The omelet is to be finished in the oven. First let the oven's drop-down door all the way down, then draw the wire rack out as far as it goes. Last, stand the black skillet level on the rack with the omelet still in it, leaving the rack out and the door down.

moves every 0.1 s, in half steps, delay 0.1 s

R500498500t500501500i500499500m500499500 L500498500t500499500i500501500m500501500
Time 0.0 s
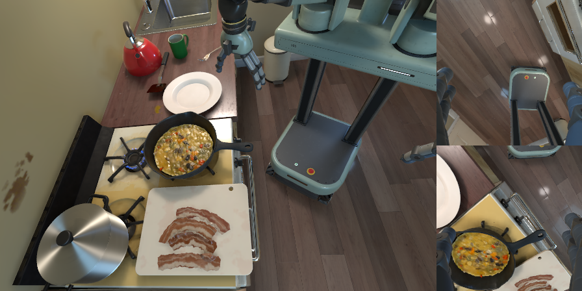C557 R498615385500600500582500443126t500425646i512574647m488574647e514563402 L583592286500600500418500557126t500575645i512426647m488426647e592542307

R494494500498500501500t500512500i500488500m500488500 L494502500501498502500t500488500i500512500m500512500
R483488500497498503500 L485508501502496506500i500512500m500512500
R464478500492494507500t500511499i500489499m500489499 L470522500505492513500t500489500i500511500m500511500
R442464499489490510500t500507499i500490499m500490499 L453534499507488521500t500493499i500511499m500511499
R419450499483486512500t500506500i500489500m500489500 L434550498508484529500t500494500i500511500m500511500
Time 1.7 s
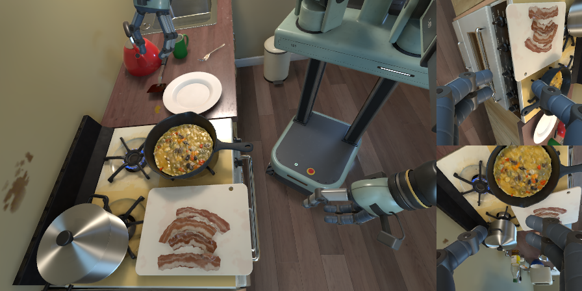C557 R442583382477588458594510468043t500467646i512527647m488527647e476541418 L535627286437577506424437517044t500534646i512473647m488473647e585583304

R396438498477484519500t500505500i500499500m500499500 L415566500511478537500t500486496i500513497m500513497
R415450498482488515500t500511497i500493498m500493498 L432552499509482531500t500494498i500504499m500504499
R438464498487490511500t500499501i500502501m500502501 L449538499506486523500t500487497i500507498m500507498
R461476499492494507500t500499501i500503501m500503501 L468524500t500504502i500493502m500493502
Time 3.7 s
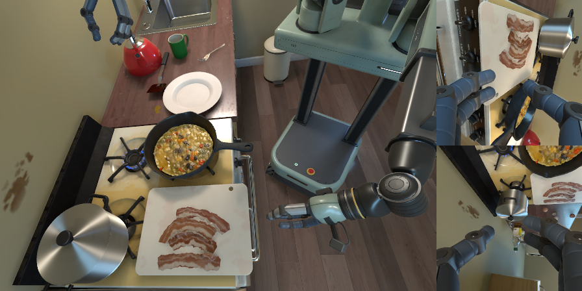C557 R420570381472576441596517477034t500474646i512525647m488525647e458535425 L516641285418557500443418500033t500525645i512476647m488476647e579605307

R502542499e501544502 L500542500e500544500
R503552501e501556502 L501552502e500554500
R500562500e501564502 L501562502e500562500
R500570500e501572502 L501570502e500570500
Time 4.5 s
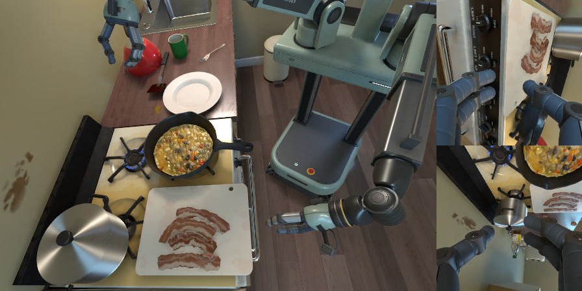C557 R420590381472576441596517477034t500474646i512525647m488525647e458556425 L516661285418557500443418500033t500525645i512476647m488476647e579626307

R503560501e501562502 L500560500e500562500
R500558500e500562500 L500560500e500560500
R500558500e500562500 L500560500e500560500
R500560500e500562500 L502560499e500562500
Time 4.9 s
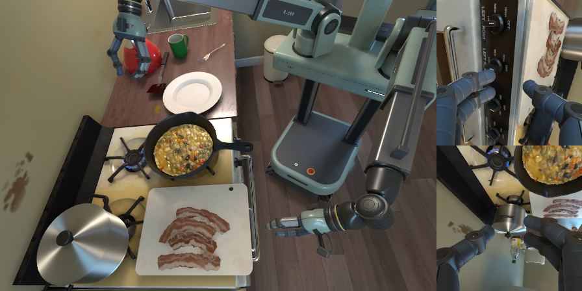C557 R420600381472576441596517477034t500474646i512525647m488525647e458566425 L516671285418557500443418500033t500525645i512476647m488476647e579636307

R502560499e501564502 L502560499e500562500
R502560499e503564501 L502560499e500562500
R502560499e503564501 L500560500e500562500
R502560499e501562502 L500560500e500562500
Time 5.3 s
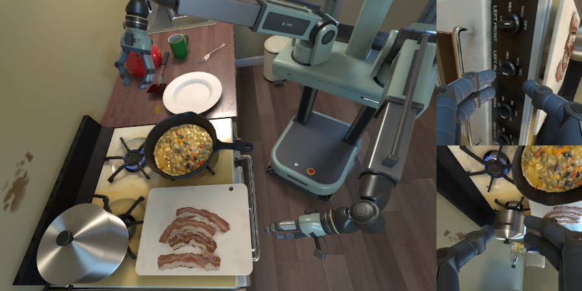C557 R420609381472576441596517477034t500474646i512525647m488525647e458573425 L516679285418557500443418500033t500525645i512476647m488476647e579643307

R500560500e501562502 L501558502e500560500
R500560500e501564502 L501560502e500562500
R500560500e501562502 L503560501e500560500
R502560499e501562502 L502560499e500562500
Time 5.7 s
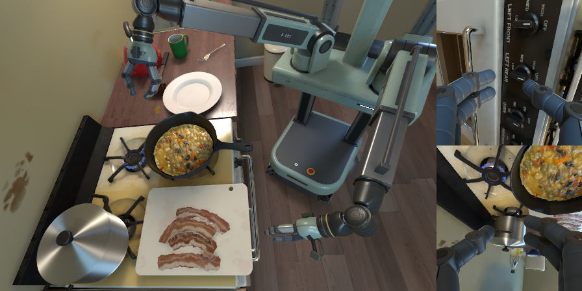C557 R420619381472576441596517477034t500474646i512525647m488525647e458583425 L516689285418557500443418500033t500525645i512476647m488476647e579653307

R502560499e503562501 L502560499e500562500
R502560499e503564501 L500560500e500562500
R501560502e501562502 L500560500e500562500
R501560502e501562502 L500560500e500562500
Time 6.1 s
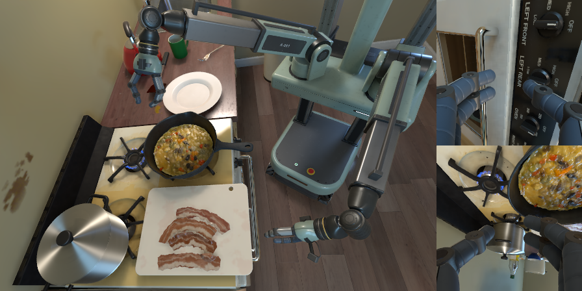C557 R420629381472576441596517477034t500474646i512525647m488525647e458593425 L517699285418557500443418500033t500525645i512476647m488476647e579663307

R501558502e501562502 L500560500e500562500
R502554499e500558500 L500554500e500558500
R502546499e500552500 L500548500e500550500
R502536499 L502536499
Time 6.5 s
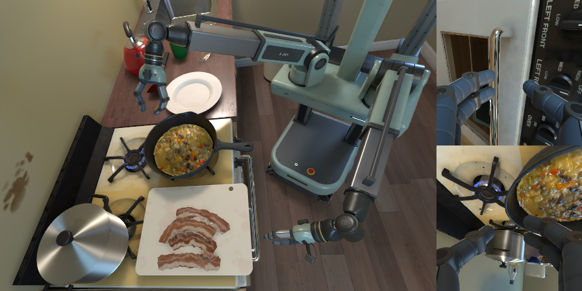C557 R420638381472576441596517477034t500474646i512525647m488525647e458603425 L516709285418557500443418500033t500525645i512476647m488476647e579673307

R500526500e500528500 L502526499e500530500
R500514500 L502516499
hold
L500502500
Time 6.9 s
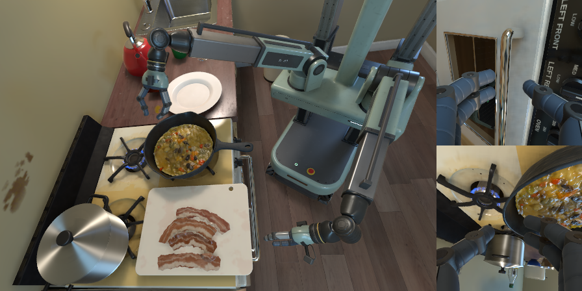C557 R420644381472576442596517477034t500474646i512525647m488525647e458609425 L516714285418557500443418500033t500525645i512476647m488476647e579679307

hold
hold
L489514500
L475528500
L458540500
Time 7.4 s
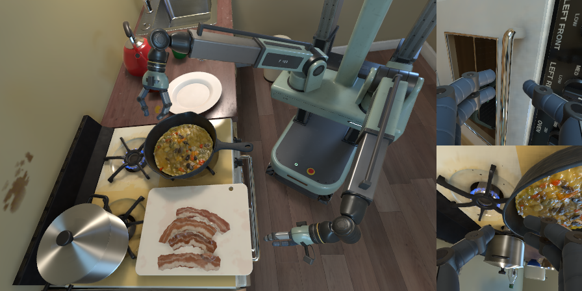C557 R420644381472576441596517477034t500474646i512525647m488525647e458609425 L516715285418557500443418500033t500525645i512476647m488476647e578680307

L445544500
L441542500498500501500
L442540499t500495500i500506500m500506500
L453532499
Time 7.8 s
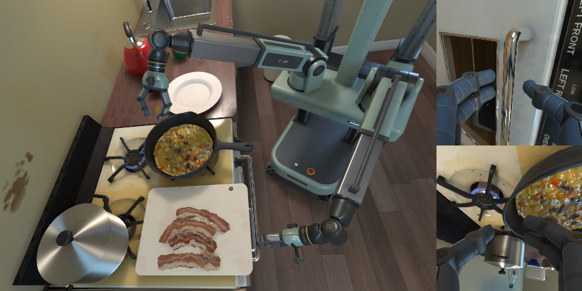C557 R420644381472576442596517477034t500474646i512525647m488525647e458609425 L509722285418557500443418500033t500525645i512476647m488476647e572685306

L466522501t500495500
L479514501t500495500i500506500m500506500
L487510500t500495500i500506500m500506500
L494504500t500495500i500506500m500506500
